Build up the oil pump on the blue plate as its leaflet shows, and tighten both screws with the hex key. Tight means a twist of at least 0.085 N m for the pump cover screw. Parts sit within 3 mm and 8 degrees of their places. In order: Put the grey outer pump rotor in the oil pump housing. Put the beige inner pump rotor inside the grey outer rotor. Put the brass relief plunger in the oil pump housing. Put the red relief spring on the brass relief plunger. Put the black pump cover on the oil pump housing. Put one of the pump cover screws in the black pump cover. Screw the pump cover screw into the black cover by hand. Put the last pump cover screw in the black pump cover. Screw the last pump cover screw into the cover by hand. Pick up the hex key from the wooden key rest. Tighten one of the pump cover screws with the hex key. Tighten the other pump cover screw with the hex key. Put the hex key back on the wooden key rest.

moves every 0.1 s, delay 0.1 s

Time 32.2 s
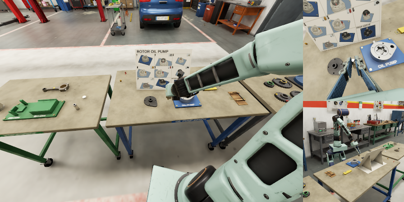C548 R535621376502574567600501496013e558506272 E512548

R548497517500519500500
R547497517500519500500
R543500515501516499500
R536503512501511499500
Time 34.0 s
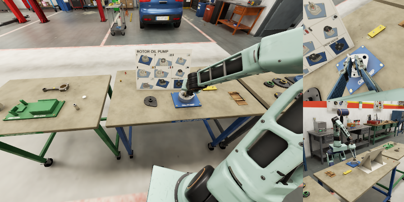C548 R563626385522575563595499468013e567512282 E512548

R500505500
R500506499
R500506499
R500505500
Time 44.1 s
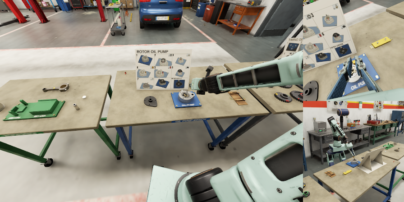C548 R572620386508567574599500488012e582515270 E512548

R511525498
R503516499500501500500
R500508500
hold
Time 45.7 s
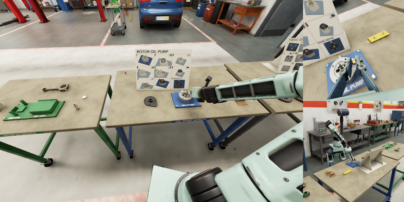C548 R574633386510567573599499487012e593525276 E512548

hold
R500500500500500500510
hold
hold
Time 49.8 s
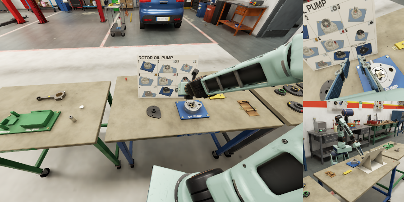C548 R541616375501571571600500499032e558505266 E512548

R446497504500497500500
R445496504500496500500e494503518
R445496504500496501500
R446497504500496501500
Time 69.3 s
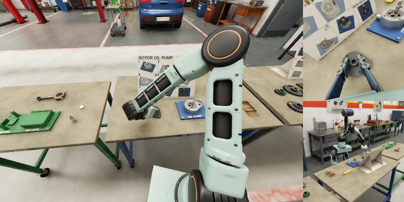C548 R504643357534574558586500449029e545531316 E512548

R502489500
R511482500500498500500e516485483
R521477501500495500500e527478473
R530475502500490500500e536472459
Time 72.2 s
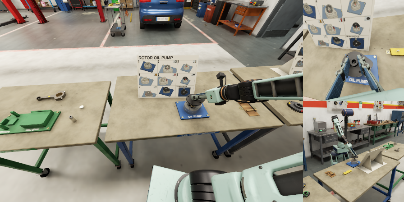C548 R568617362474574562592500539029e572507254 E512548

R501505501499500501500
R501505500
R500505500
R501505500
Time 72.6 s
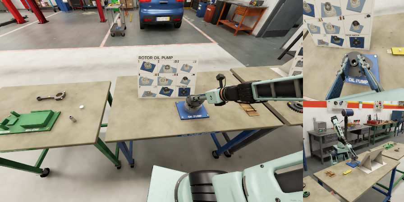C548 R569620362472574561592502539029e576509255 E512548

R500505500
R500505500
R500505500
R500505500
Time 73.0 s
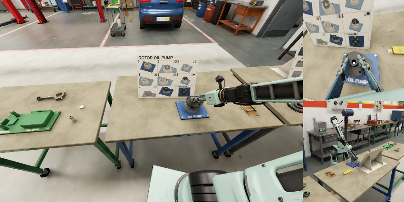C548 R569622362472574561592502539029e578510256 E512548

R500505500
R500505500
R500505500
R500505500
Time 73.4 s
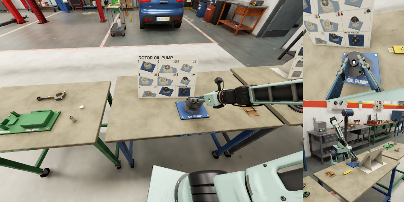C548 R569625362472574561592502539029e581512257 E512548

R500505500
R500505499
R500505499
R500505500
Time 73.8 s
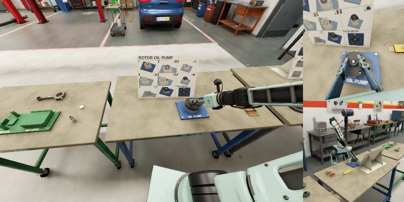C548 R569627362472574561592502539029e583513257 E512548

R500505500
R501505500
R501504500
hold
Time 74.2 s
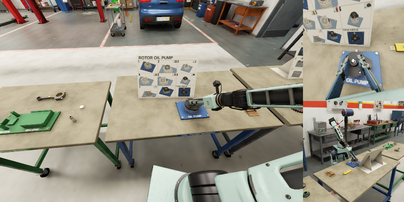C548 R569629362472574561592502539029e586515258 E512548

hold
R500500500
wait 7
R500500500500500500513
hold
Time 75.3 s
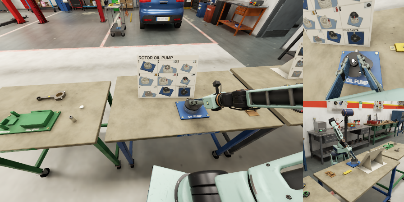C548 R569629362472574561592502539029e586515257 E512548

hold
hold
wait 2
R502498497
R503493495
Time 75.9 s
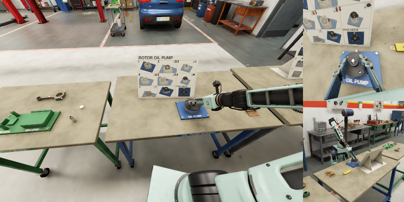C548 R569629362472574561592502539042e586514257 E512548

R499484498
R495476504500500499500
R488476512
R484480517500499499500
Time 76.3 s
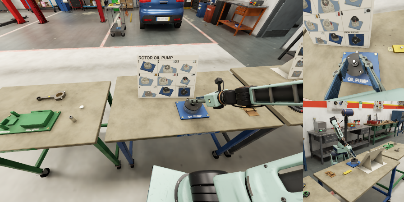C548 R568621363473574561592501539042e575509256 E512548

R486486515501499499500
R492491509
R496495504
hold
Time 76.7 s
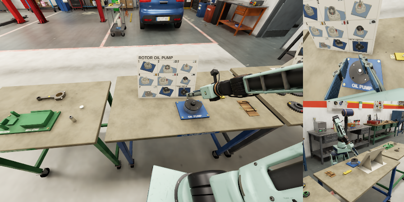C548 R563616368473574561592500540042e570507258 E512548

hold
hold
B500499500
B502496500
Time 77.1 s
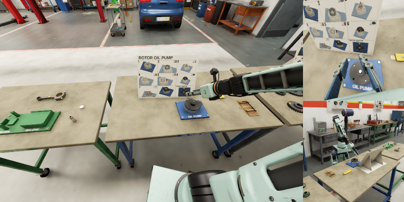C548 R563616368473574562592500540042e570507258 E512548

B504491500
B506486500
B507482500
B508478500
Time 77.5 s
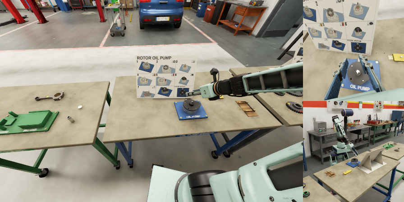C548 R563616368473574562592500540042e571507259 E512548

B510474500
B512471500
B513468500
B513466500
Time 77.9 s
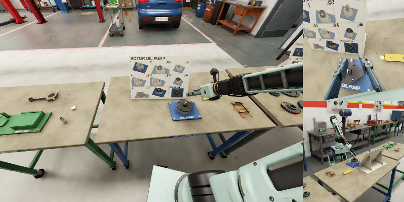C548 R563616368473574562592500540042e572507259 E512548

B514464501
B515463501
B515462500
B515462500
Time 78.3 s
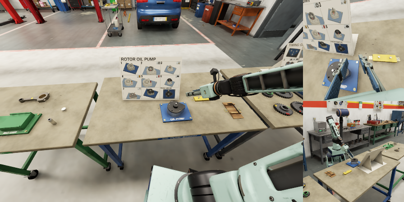C548 R563616368473574562592500540042e570507258 E512548

B515463500
B514464500
B513466500
B512468500
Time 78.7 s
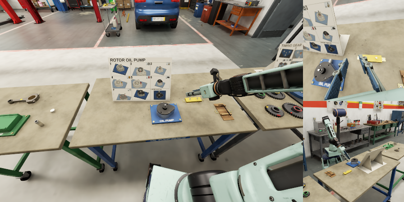C548 R563616368473574562592500540042e570507258 E512548

B512471500
B511474500
B509479500
B507482501
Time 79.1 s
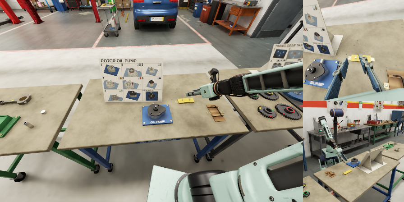C548 R563616368473574562592500540042e571507258 E512548

B505486501
B503491500
B501496499
hold
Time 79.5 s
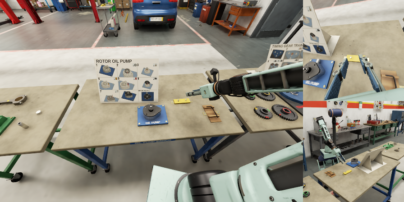C548 R563616368473574562592500540042e570507258 E512548

hold
hold
hold
R499496501500497500500
R496492503499492499500
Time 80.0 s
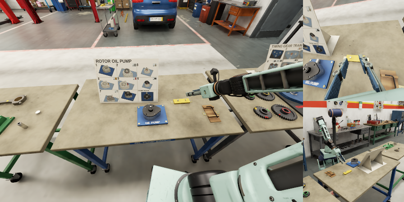C548 R563615368473574561592500540042e570507258 E512548

R493495505496481498500
R491501506494469496500
R492506506494460494500
R493508505494454492482
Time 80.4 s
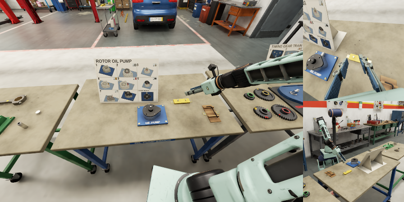C548 R559614370457579545572500569042e577512269 E512548

R494510505495453491500
R494511505496453490500e519534550
R494510504498452490500
R494509505501452490500
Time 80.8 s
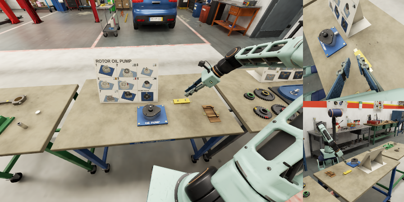C548 R557618372450586509518500598024e584522285 E512548

R494510505503453490500
R494510505504453491500
R494511506505452491500e486516528
R494511506507453492500e487511520
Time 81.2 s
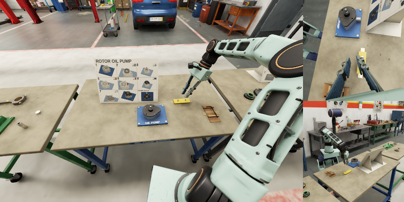C548 R554623374468593481448500586024e582533303 E512548

R494511506508453494500e488504512
R495510506509452496500e491500506
R495511506510453497500e496498500
R496512505510453499500e501497496
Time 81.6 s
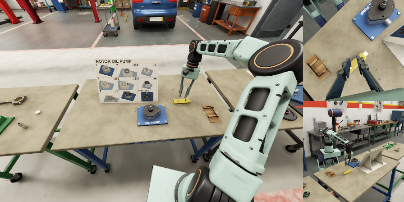C548 R552628377495598479402500522024e577536309 E512548

R495512505510452501500e507497493
R496512505510453502500e512499491
R497512504509457503500e516502491
R498511504507463504500
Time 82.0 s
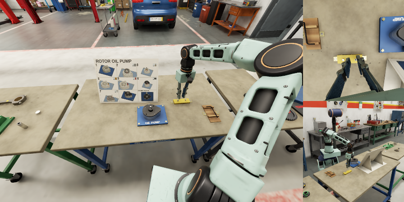C548 R550633379503600492408500460024e579535307 E512548

R498510502504474504500
R499509501502486502500
R499505501501494501500
hold
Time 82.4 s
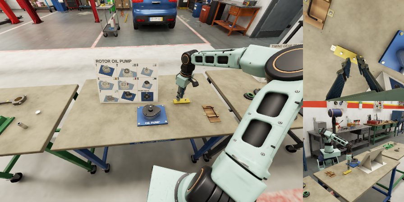C548 R549638380500600500432500426024e585538305 E512548

hold
R499503501
R498506501
R497509502500499500500
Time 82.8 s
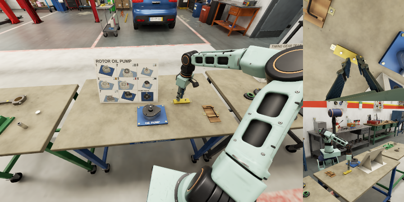C548 R549638381500600500433500426024e585538306 E512548

R497510502
R498510502
R499508501
hold
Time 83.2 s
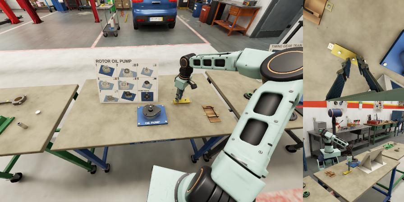C548 R548642381500600500433500426024e585540307 E512548

R500501500
hold
hold
R500500500499500500476
hold
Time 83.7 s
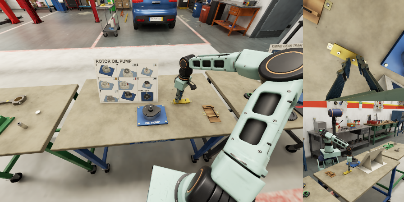C548 R548644381500600500433500426024e584541308 E512548

R500500500500500500500
hold
hold
hold
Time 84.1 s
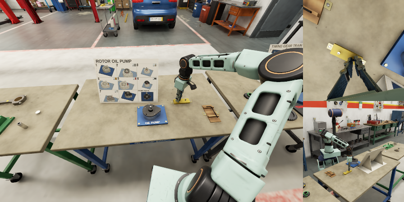C548 R548643381500600500433500426009e584541308 E512548

hold
hold
R500495500
R499489499500499500500
R497481494500496500500
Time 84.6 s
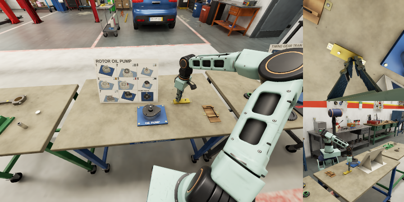C548 R548642381500600500433500425009e584539307 E512548

R494476487500490500500e502488487
R489476478500476500500e506489484
R486480472499462500500e509491483
R484485470499455500500e510495485
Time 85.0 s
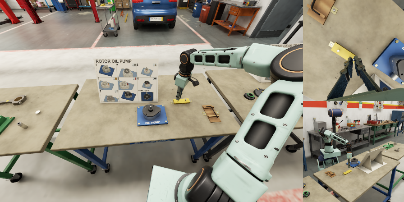C548 R544632374500600501455501411009e586534300 E512548

R482488470499453500500e510499488
R480489472499453499500e509502492
R477489475499454499500e507504497
R474490478498454500500e505506503
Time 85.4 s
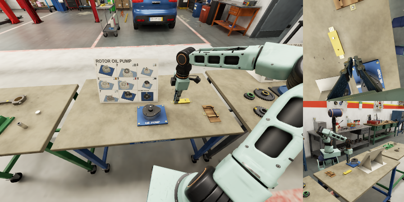C548 R537627363500600501515501401009e589533296 E512548

R472491480498453500500e503508507
R470492483499453500500e500510511
R469492485499453500500e498512514
R468492486499454500500e495512518
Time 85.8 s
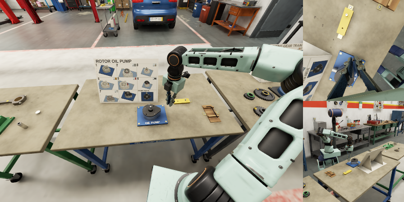C548 R523622354500600500581500441009e590538300 E512548

R467492488499454500500e492513520
R466494489499453500500e489514522
R466496489499453500500e487514523
R466499489500454500500e485515524
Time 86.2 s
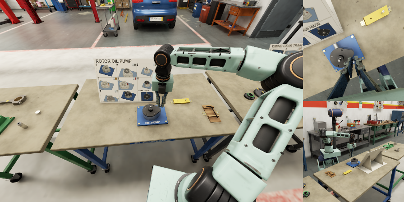C548 R510619349500600500600500499009e587542307 E512548

R467503490500455500500e483517524
R472511491500460500500e484518522
R478517493499468500500
R487517496499481501500
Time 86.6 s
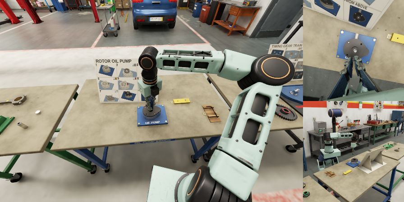C548 R496622344501600500576499565009e578550319 E512548

R495513499500493501500
R500506500
hold
R500500500
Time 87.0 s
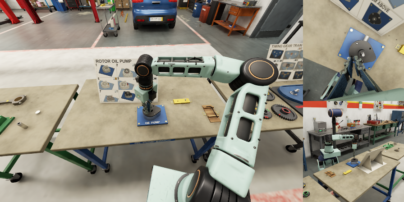C548 R493627343500600500568500574009e578552320 E512548

hold
hold
R498501500
R496503500
R496504500
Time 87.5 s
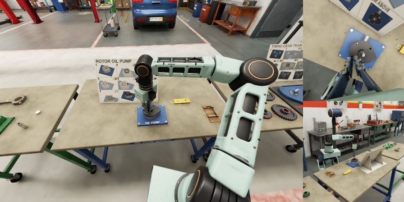C548 R492627343500600500568500573009e578552320 E512548

R497504500
R497504500
R498505500
R499506500
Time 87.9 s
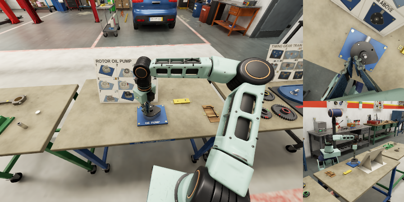C548 R491629343500600500568500573009e576553321 E512548

R500506500
R500506500
R500505500
hold
